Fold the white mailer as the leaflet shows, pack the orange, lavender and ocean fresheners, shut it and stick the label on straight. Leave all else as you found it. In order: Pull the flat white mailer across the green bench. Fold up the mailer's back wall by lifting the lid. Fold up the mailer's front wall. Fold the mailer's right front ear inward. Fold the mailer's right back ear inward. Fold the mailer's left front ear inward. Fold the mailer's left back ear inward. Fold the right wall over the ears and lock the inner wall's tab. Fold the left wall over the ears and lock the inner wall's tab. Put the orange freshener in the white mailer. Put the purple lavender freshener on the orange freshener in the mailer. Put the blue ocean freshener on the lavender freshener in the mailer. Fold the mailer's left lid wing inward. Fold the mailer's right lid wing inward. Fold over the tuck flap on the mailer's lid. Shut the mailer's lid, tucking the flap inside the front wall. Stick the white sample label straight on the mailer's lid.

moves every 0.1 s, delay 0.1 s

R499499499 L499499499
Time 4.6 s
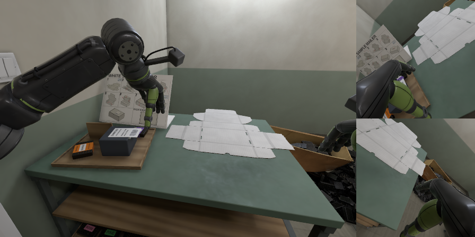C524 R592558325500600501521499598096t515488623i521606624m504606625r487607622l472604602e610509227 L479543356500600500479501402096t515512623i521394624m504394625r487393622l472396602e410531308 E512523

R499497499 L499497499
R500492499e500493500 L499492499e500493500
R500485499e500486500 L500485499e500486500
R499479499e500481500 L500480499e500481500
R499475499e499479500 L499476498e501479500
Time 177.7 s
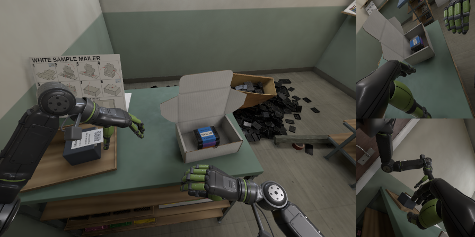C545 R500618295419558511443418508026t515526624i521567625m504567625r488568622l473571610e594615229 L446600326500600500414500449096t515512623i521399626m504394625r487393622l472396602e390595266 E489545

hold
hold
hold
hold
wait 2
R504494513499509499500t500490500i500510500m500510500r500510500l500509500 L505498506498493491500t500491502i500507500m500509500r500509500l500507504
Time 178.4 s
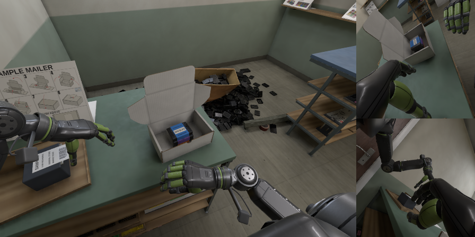C545 R489617295418558498442418498026t515526624i521567625m504567625r488568622l473571610e592615245 L432600317500600500424500436096t515512623i521399626m504394625r487393622l472396602e385595248 E480545

R507489526499518498500t500478500i500522500m500519500r500522500l500520499 L510498513497487483500t500488502i500509500m500512500r500512500l500509505
R508488531499521497500t500470500i500530500m500526501r500524501l498526496 L511498515496485480500t500486501i500509500m500512500r500512500l500509505
R507488531498521497500m500520501r500519501l500519495 L511498515496485480500t500489500i500508499m500512500r500512500l500510504
R507488531498522497500m500514499r500513499 L512498515496484480500t500491500i500510500m500512500r500512500l500511503
R507487530499522497500e498502501 L512499515496484480500t500490500i500510500m500512500r500512500l500512501
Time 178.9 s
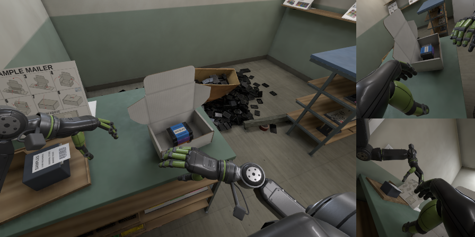C545 R493613309423561519441421518081t515498625i521596626m504593626r488593623l472596606e595613245 L437600323528596497441515421074t515497625i521409626m504408625r488408622l473408608e390600248 E480545

R506486530500521498500e474518489 L511499515496485480500t500490500i500511500m500512500r500512500l500509500
R506485532499522498500l499502499 L511499514496485480500t500491500i500511500m500512500r500512500
R506486532499522497500 L512499513496484480500t500491500i500512500m500512500r500512500l499507499
R507488532499522497500 L512500514496484480500t500490500i500512500m500511500r500511500l499509499
R507488533498522497500e441521503 L510500515497484480500t500490500i500506500m500505500r500505500l500510500
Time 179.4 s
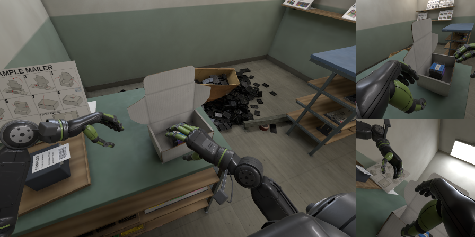C545 R497606328440565546450424542090t515494624i521599625m504599625r488600621l473597606e578623241 L445599332563578503475524406041t515484625i521427626m504427626r488427622l473423610e398610246 E480545

R507488533498522497500e450515513 L508500517497485480500t500497499i500503499r500504500l500506500
R506488532499521497500e455510519 L505501518496485481500t501487497i500509498m500505499
R504490533499520497500e461507523 L502502518495484480500t500496499i500503499m500502499
R499497533500513498500e483503530 L497502518496484480500t501488498i500506499m500504499
R492505531e506499532 L494502517496485481500t499502501i500496501m500499500e518510495
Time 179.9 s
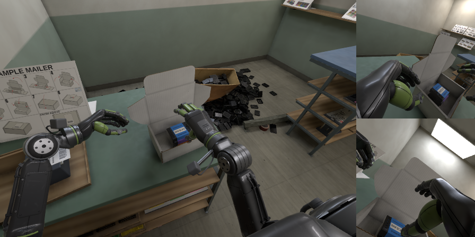C545 R501601347465570563467428562090t515494624i521599625m504599625r488600621l473597606e552631248 L449598342584550520513518402017t516469623i521439624m504436625r488435622l472432609e411618243 E480545

R486514526e512498527 L493503517496484480500t500498500i500501500m500501500e512507494
R483520521e509497519 L492502516497485481500t499505502i500496501m500499501e507505495
R483525517e509498515 L492502516498491488500t500503501e499499502
R486524514e509497512 L491501517499496495500e495494510
R492516508500500500500e505498507 L491500519m500499500
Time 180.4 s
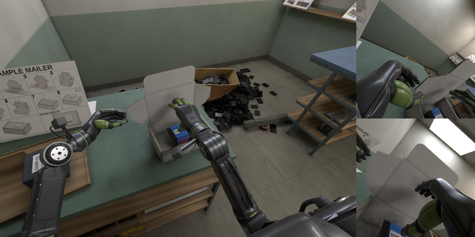C545 R494609361468570564469428563090t515494624i521599625m504599625r488600621l473597606e555630261 L445599353589522540540503409019t515470624i521436625m504436625r488435622l472432609e416621241 E480545

L494499519
L501499518e496491516
L508499517e494490514
L512499515e494490512
R500499499 L514499512e496492511
